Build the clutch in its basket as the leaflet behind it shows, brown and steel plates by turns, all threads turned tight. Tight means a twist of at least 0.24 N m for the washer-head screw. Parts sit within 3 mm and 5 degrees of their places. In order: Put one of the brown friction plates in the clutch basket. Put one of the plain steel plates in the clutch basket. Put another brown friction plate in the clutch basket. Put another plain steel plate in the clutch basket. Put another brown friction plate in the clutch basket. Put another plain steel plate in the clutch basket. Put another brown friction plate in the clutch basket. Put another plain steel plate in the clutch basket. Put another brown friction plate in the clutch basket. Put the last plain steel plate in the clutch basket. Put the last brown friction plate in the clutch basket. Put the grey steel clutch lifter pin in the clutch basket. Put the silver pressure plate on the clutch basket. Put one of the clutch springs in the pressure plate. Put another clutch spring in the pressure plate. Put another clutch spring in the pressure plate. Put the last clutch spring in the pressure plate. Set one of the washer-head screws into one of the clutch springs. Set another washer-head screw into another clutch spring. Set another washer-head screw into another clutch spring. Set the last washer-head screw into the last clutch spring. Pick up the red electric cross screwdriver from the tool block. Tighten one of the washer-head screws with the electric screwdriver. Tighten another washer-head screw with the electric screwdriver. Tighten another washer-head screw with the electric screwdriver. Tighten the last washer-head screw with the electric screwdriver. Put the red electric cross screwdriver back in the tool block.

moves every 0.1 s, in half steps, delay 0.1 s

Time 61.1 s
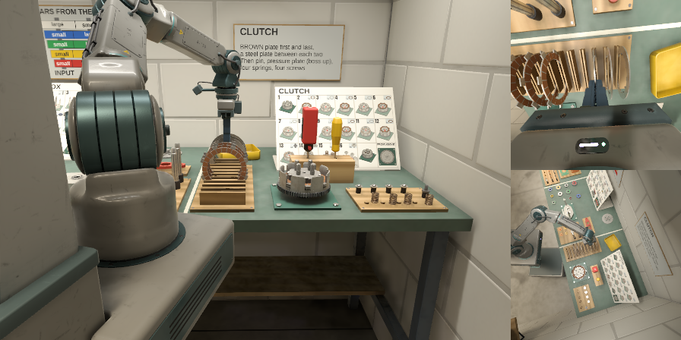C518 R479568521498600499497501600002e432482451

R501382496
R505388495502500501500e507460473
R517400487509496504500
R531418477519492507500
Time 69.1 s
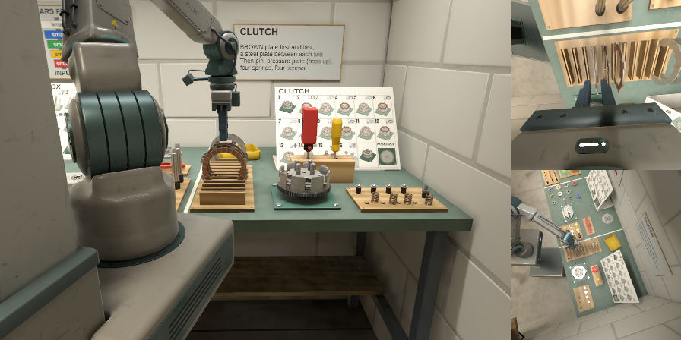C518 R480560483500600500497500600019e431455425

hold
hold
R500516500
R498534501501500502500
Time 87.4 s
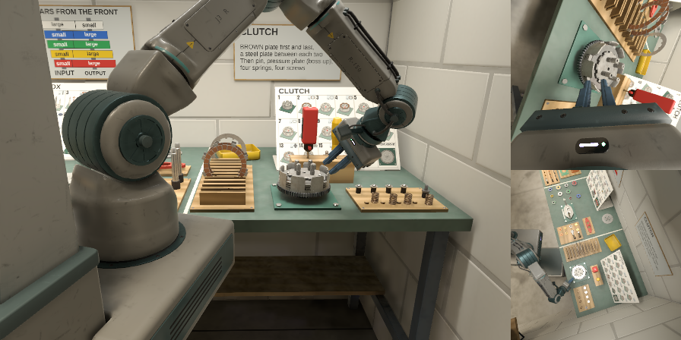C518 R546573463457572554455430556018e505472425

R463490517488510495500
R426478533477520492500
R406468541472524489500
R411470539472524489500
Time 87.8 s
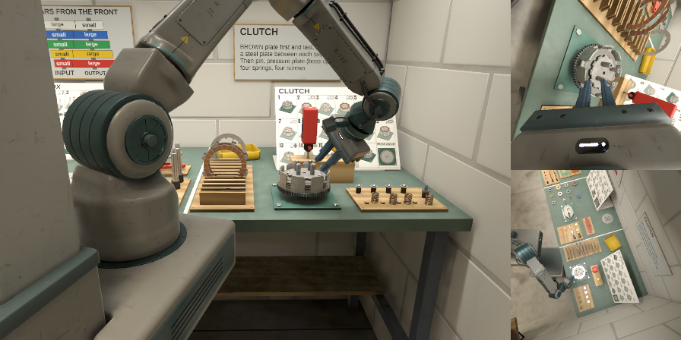C518 R536570467464579550458439567018e489461426

R415472538472524489500e387450496
R413474537473522491500e393462495
R411478537473522491500
R413484537472524489500
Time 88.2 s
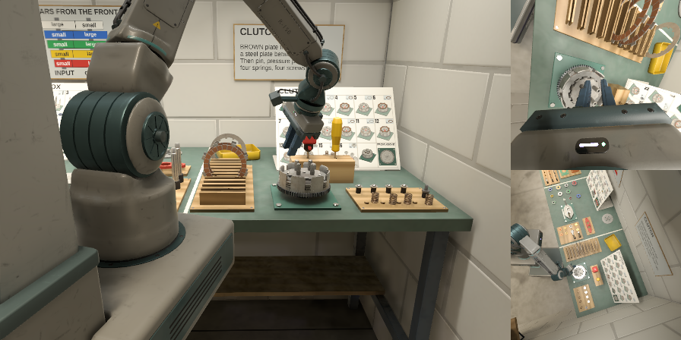C518 R517564475478590537467458584018e466452424

R413486537472524489500
R411490537471524492500
R411492537471524492500e403516519
R411494537472524489500e401526526
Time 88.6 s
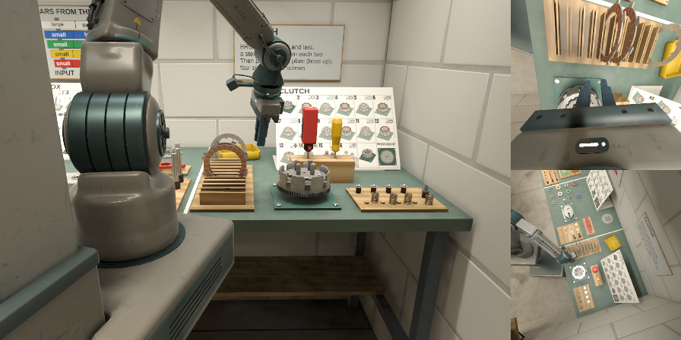C518 R498561483490598520481479596018e446453426

R408494536472524489500e406534526
R416494532474524491500
R449498518484516494500
R483500507
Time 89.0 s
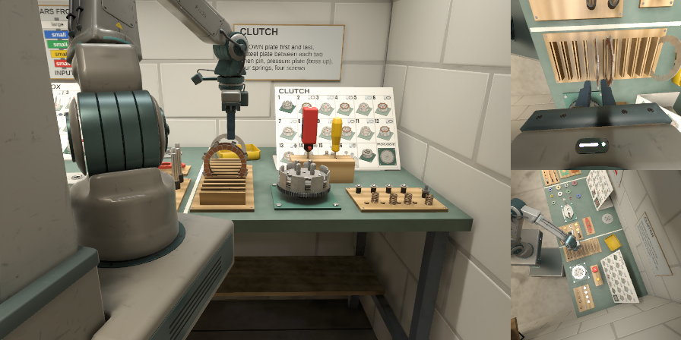C518 R480560490500600501496499600018e430459430

hold
hold
R498518501
R500534500
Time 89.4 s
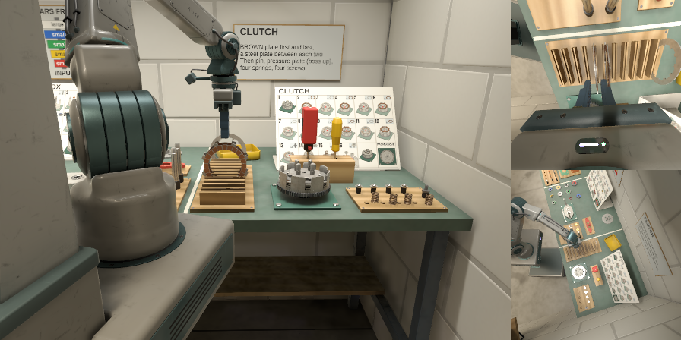C518 R479560491500600500497500600018e430460431

R502542499499500502500
R500538500
R500524500
hold
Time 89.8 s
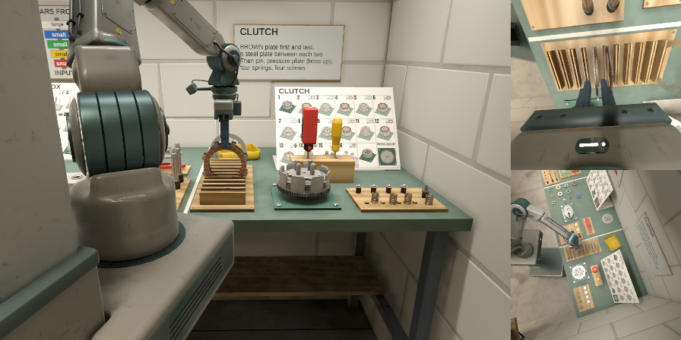C518 R480569491499600500497500600018e431463434

hold
hold
R502500499500500500482
hold
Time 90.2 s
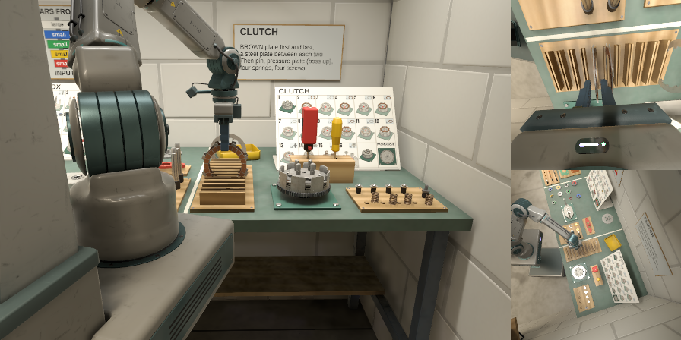C518 R480569491499600500497500600006e431463434

R500500500
hold
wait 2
R500454500
R500408500e497466459
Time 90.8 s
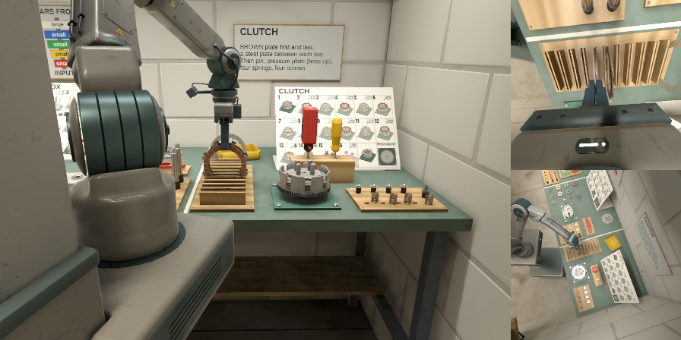C518 R479568490499600499497501600002e431461433

R501388498e497462453
R503392497e504464453
R511394495507498502500e515460448
R523400492514496504500
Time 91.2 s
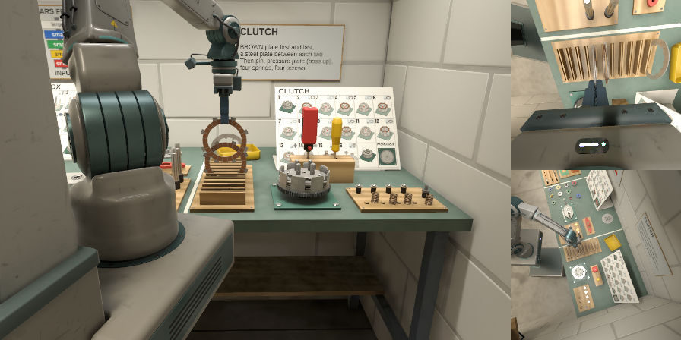C518 R480545491499600500497499600002e432453422

R537426485524496506500
R548456485531494508500
R553482483536492509500
R553498483537492506500
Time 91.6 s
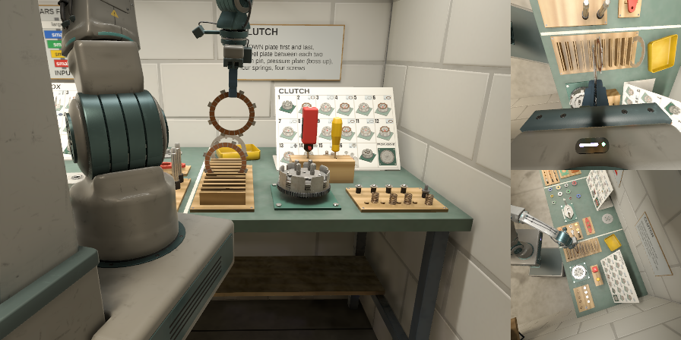C518 R488531488494598520493480598002e442444409

R551512483537492506500
R551520482536490509500
R553528483536490509500
R551534483536492509500
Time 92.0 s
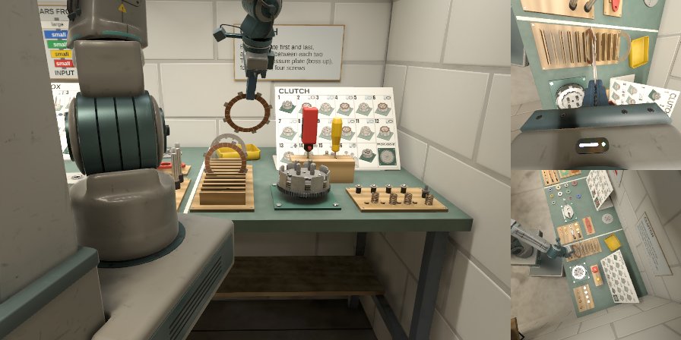C518 R500534484486588544489454588002e453441403

R551540482535492507500
R551544482537490506500
R553546481537490506500e557534563
R553544481537492506500
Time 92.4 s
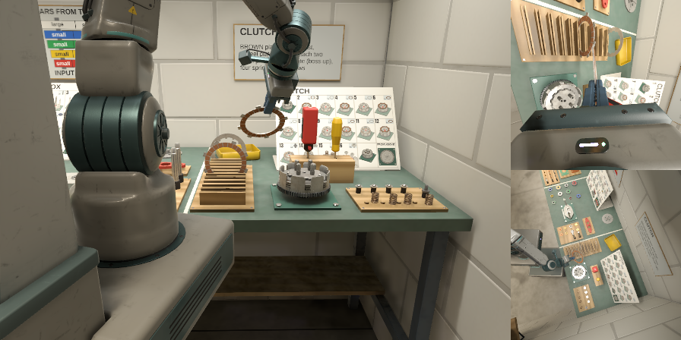C518 R512544479477570567488429570002e464445412

R553544481538492508500
R555544480538492508500
R554546479535490507500
R552544477535490507500
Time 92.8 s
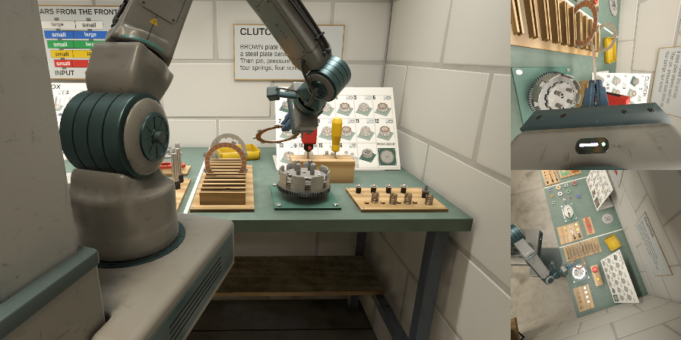C518 R524554475469548582489413547002e484458425

R552544477536492509500
R552544477536492509500
R545550477533492507500
R538550479526494505500e591578485
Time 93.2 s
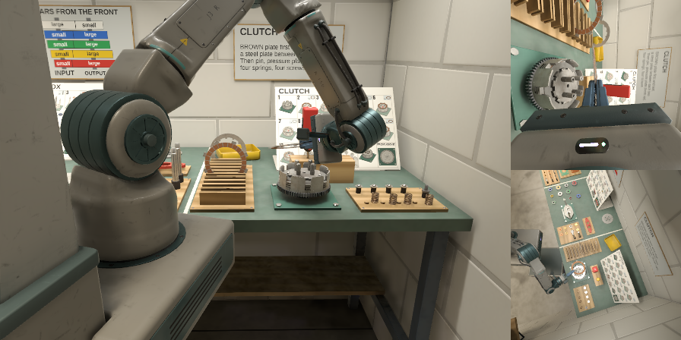C518 R535564470462524589492403522002e507477429

R521532488515498502500e557542480
R507508496504500501500
hold
hold
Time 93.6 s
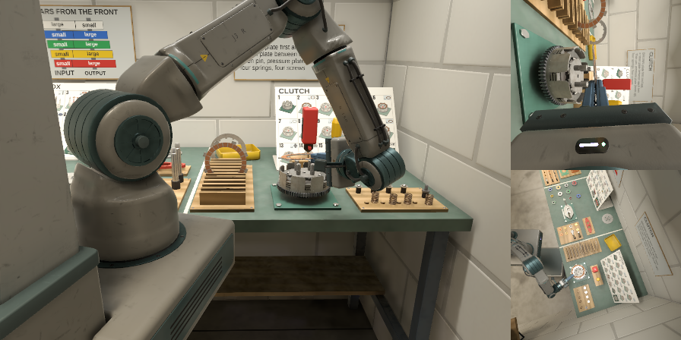C518 R537568469461517590493401516002e514482426

hold
R500500500
R500508500
R502524499e521512486
